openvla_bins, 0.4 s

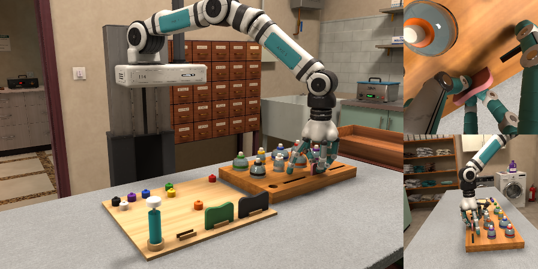R 352 98 991, 4 97 25, 52 19 -83, 4, tips 0 -11 146, 89 -29 145, 6 7 146, -5 8 147, -89 -29 145. Base. Camera 382, -1 -97 -23

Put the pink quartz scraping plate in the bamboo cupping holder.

128 128 128 128 128 128 0 128 110 140 128 128 128 137 143 139 119 142 139 128 128 128 128 128 128
